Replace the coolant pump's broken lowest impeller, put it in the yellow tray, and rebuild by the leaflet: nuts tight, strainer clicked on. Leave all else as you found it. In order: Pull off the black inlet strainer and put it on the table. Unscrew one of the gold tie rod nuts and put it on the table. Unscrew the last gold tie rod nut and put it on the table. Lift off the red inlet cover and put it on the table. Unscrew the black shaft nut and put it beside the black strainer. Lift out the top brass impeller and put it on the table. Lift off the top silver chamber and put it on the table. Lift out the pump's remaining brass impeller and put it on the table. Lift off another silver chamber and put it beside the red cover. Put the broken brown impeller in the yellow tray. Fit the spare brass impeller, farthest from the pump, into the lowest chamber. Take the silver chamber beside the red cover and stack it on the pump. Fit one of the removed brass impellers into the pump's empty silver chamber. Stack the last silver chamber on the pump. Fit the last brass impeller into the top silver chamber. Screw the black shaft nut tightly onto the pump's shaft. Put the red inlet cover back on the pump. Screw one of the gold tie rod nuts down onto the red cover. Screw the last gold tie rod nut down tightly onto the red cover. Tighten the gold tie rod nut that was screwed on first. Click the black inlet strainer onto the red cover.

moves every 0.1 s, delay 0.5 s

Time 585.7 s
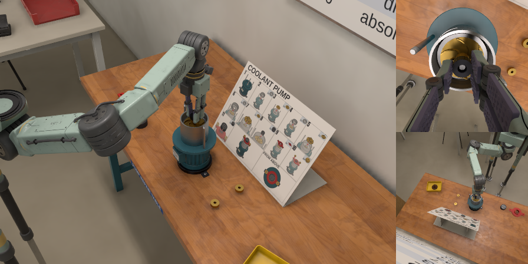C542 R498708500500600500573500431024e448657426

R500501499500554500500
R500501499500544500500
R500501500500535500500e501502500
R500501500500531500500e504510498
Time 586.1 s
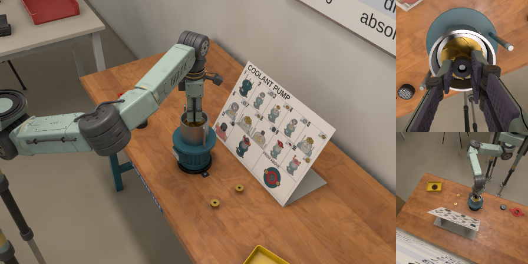C542 R498708500500600500495500400024e448658425

R500501500500528500500
R500501500500518500500
hold
hold
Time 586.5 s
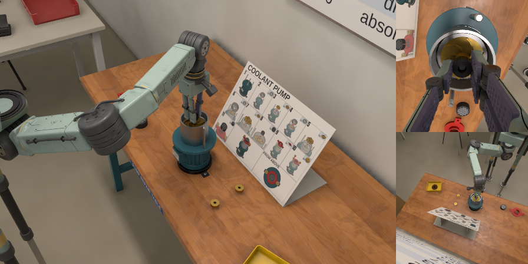C542 R498708500500600500426500432024e448657426

R500501500500501500511
hold
hold
hold
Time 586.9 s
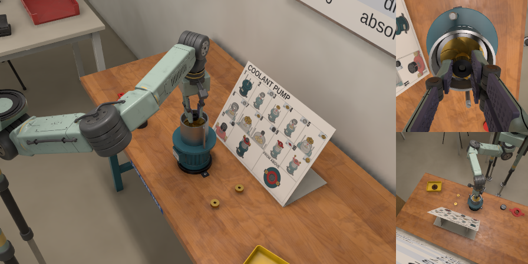C542 R498708500500600500407500464024e448658426

R500497500
R500488500
R499478501500498500500
R493476507500491500500
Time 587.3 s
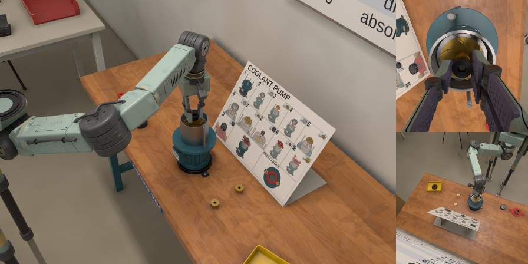C542 R498708500500600500406500466028e448658425

R486480515500482500531
R478490526500469500500
R471498534500459500500
R468504537500456500500
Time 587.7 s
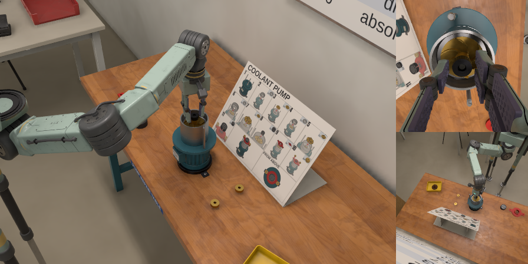C542 R498706500500600500406500466035e448657426

R467508538500455501500e512513520
R467511537500456501500e513516522
R468513536500457500500
R468514536500456500500
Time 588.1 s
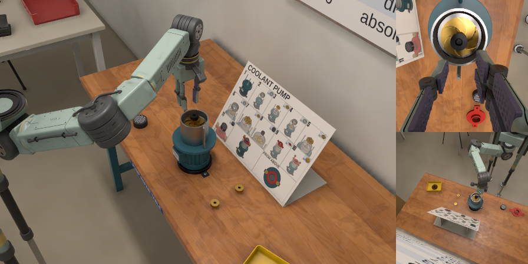C542 R492698507500600500419500441038e448654430

R468515537501456501500
R470516536501458501500
R469517535500457500500
R469518534500458500500
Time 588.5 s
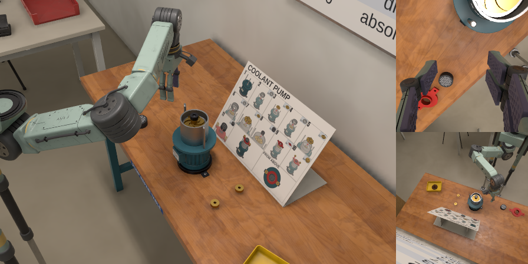C542 R477701523500600500475500403066e453659438

R469519535501459500500
R470520535501459500500
R469521534500458500500
R470522534500459500500
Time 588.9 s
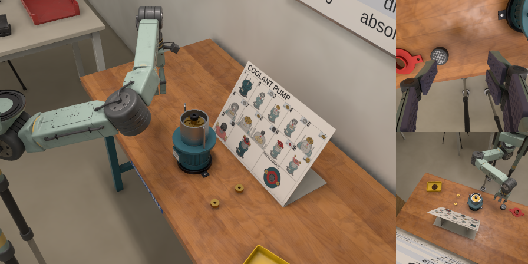C542 R463707539500600500541500409066e458665451

R470524534501459501500e498521535
R472526532501461501500
R473528531501463500500
R478526526501470499500
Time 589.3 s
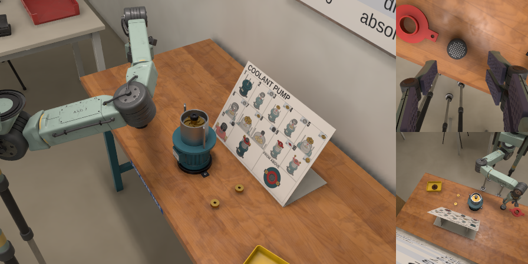C542 R449716555500600500588500452066e459671467

R483525519500476500500
R490521511500485500500
R495515506501494500500
R498507502501498500500
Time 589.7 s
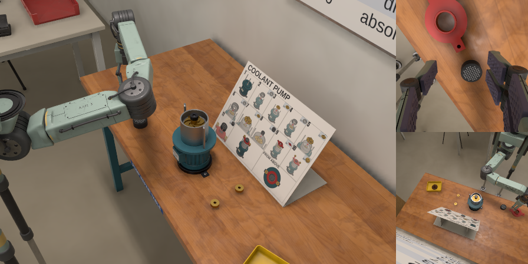C542 R436727569499600500599501513066e458679483

hold
hold
hold
R501512500500500500491
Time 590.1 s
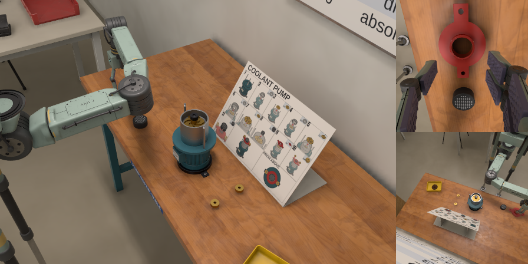C542 R428738578500600499588500548066e455685493

R501524500
R500530500
R500528500
R500523500
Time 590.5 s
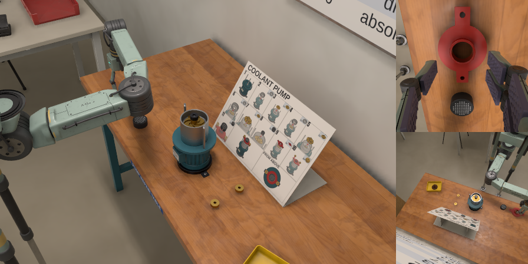C542 R428739579500600500587500550066e455686493

R500518500
R500509500
hold
hold
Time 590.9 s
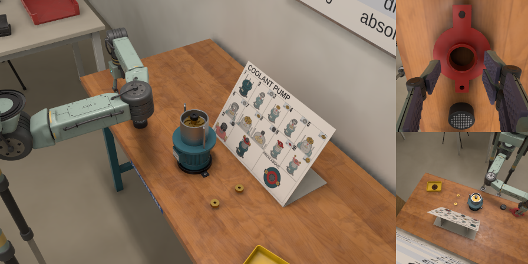C542 R428749579500600500587500550057e456690493

R500500500500500500480
hold
hold
hold
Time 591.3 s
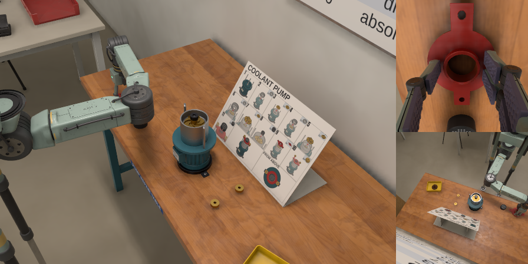C542 R428756579500600500587500550057e456693493

hold
hold
hold
hold
hold
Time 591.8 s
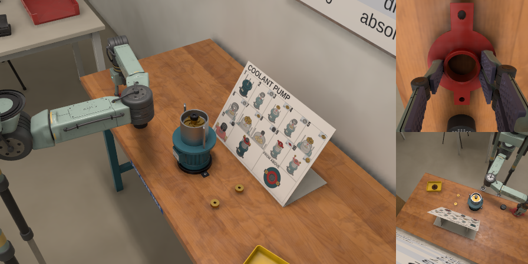C542 R428756579500600500587500550047e456693493

hold
R500486500
R501471499
R507460492e503485491
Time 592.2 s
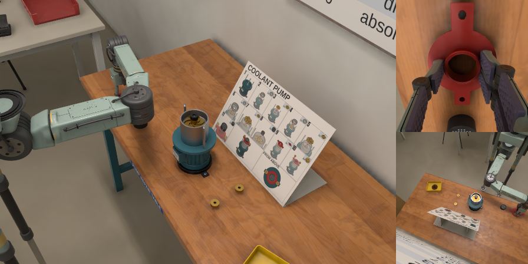C542 R428756579500600500587500550047e456693493

R513455485e505481483
R519456479e506479477
R522457475
R524462473
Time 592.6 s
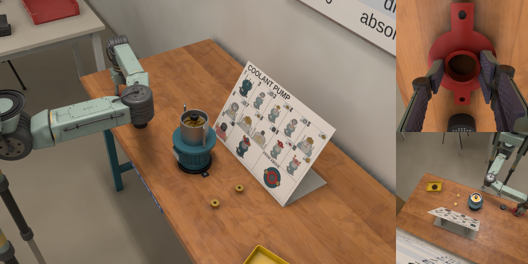C542 R428754579500600500587500550046e456692493

R527464470e504477467
R527467469e501472465
R528469468e500478466
R529471467e500487467
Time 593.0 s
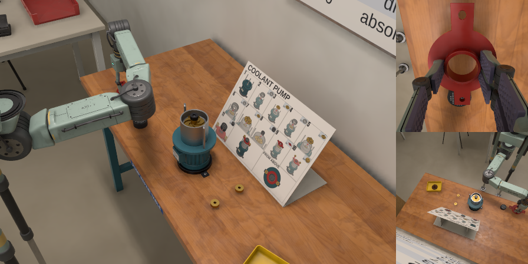C542 R433735573500600500587500550046e458684486

R530473467e497482466
R531475466e493475465
R530476465e493481467
R532477464
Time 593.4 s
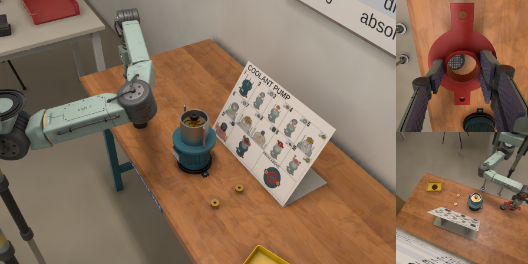C542 R445719560500600500587500550046e459674472

R532478464500499500500
R532480463
R533482462
R533485463
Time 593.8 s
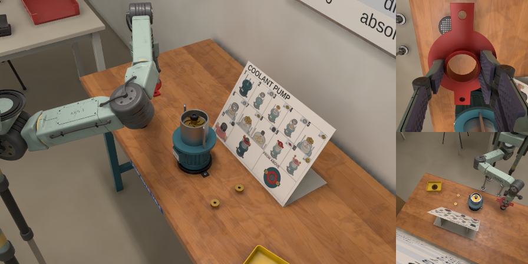C542 R458707545500600500587500550046e458666457

R534487461
R534491461e491492480
R533496462e490489482
R529504467e493498483
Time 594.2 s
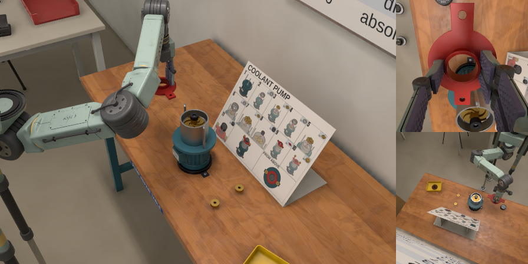C542 R472697529500600501586500551046e456663444

R523513474e498506487
R514516484
R506514494
R501508499
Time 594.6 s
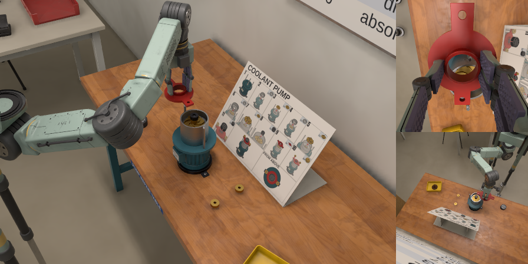C542 R487692512500600500586500551046e453661434

hold
hold
hold
R500503500
